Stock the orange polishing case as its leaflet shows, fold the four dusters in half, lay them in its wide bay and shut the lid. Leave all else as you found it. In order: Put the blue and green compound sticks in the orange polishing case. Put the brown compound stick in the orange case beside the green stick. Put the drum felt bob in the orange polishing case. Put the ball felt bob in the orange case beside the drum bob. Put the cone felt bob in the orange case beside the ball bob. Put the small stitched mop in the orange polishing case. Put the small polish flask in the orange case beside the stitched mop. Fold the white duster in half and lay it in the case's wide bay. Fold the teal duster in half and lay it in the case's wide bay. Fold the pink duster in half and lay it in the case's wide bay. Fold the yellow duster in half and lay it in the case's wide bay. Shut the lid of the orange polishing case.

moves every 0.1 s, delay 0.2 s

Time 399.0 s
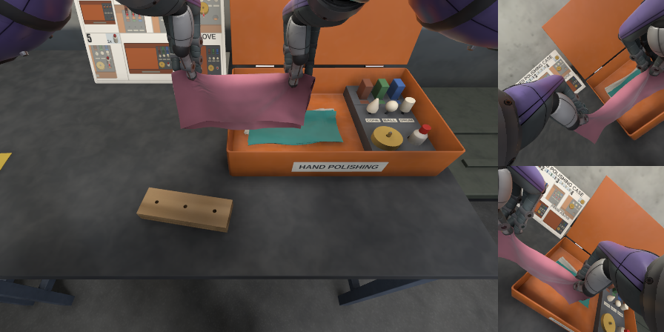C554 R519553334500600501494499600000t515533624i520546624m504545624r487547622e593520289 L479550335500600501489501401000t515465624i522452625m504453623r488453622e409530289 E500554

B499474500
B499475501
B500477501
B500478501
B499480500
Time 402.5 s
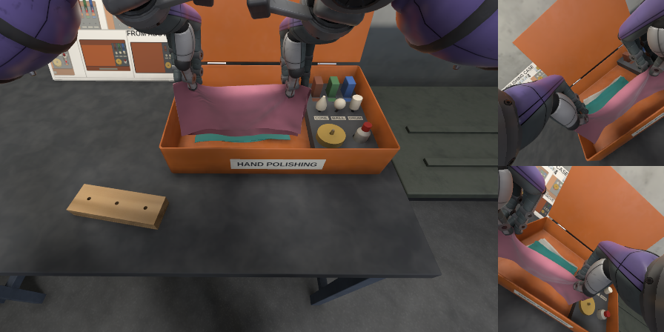C554 R518560334500600501494499600000t515533624i520546624m504545624r487547622e592524289 L478557334500600501489501401000t515465624i522452625m504453623r488453622e407534287 E500554

R499523502499500500500 L498522501499500500500
R500521504e499508500 L499521503498500500500
R500520505498500500500e499506500 L500521506498500500500
R500520508497500500500 L500520509498500500500
R500518511497500500500 L500518511498500500500
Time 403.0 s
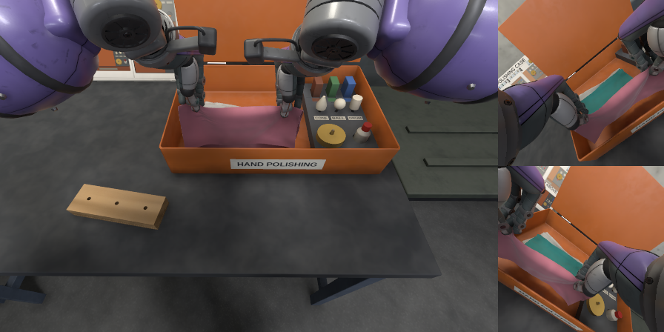C554 R518572335500600499494501600000t515533624i520546624m504545624r487547622e592530289 L478570336500600499489499401000t515465624i522452625m504453623r488453622e406540286 E500554

R500516514497500500500 L500516514497500500500
R500514516497500500500 L500514516497500500500
R500513517498500501500 L500513517497500500500
R500513518498500501500 L500513518497500500500
R500513519497500500500 L500513519497500500500e507501505
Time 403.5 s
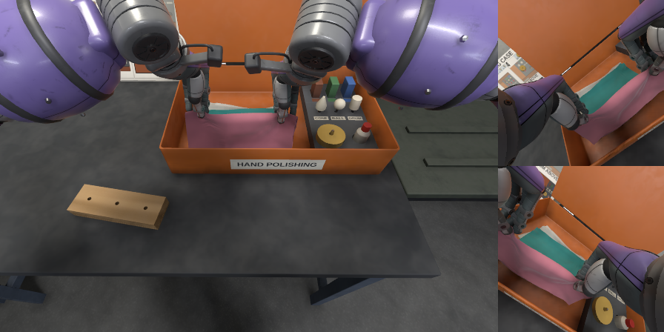C554 R518581343500600493494507600000t515533624i520546624m504545624r487547622e589534290 L478578343500600493489493401000t515465624i522452625m504453623r488453622e409543287 E500554

R501512519497500500500 L500513519498500500500
R500512519498500500500 L500512518498500500500
R500512519498500500500e490501505 L501512518498500500500
R500514518498500500500 L501513518498500500500
R501514518498500500500 L500514518497500500500
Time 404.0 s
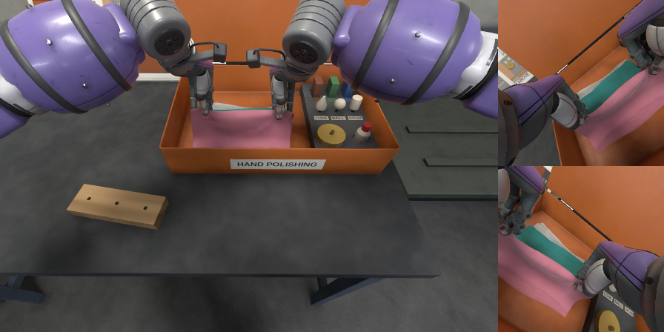C554 R518588353500599487494513599000t515533624i520546624m504545624r487547622e583536293 L478585353500599488489488401000t515465624i522452625m504453623r488453622e415544290 E500554

R500515517497500500500 L500515517497500500500
R500515516497500500500 L500515517498500500500
R500514515498500500500 L500514516498499500500
R500513515498500500500 L500514515498499500500
R500512513 L500512512499500500500
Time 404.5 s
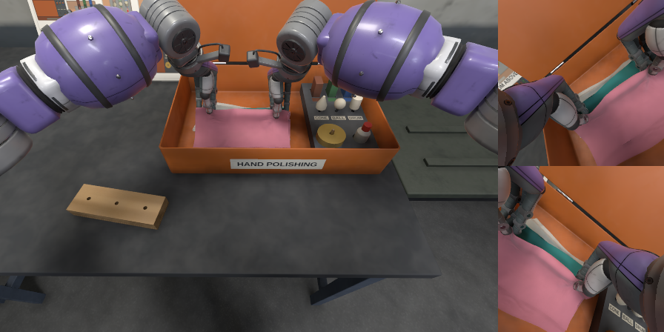C554 R518595362500598482493518598000t515533624i520546624m504545624r487547622e576539296 L478593363500598482489482402000t515465624i522452625m504453623r488453622e423546293 E500554

R501510510 L500510509
R500505505500500500500 L500505505500500500500
L500501502
R500500500
hold
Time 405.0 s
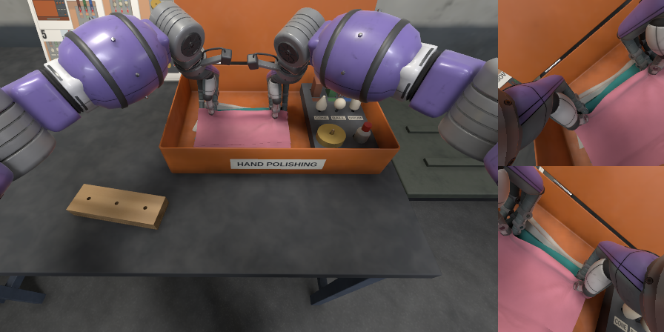C554 R518600366500598480493520598000t515533624i520546624m504545624r487547622e572541297 L478597367500598481489481403000t515465624i522452625m504453623r488453622e426547295 E500554

hold
R500500499499500500500 L500501499499500500500
R500500497498500500500 L500502499498500500500
R500500496497500500500 L501502498497500500500
R500500496497500500500 L501501497497500500500
R500500497497500500500 L500501497497500500500
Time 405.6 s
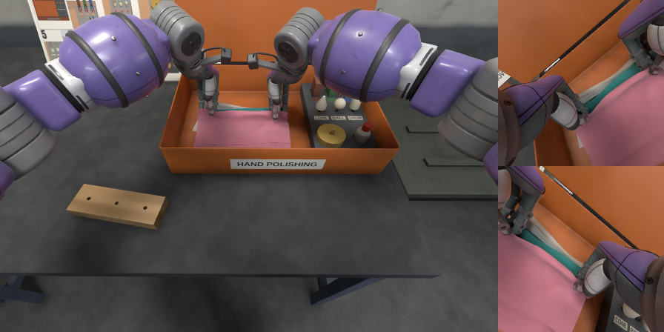C554 R518600365500597478493522597000t515533624i520546624m504545624r487547622e572541297 L478598366500598478489478403000t515464624i522452625m504453623r488453622e427547295 E500554

R500500496496500500500 L499502497496500500500
R499500496496500500500 L500502497496500500500
R499500497497500500500 L500502497497500500500
R500500497498500500500 L500501498498500500500
R500500497498500500500 L500500498498500500500i498511495
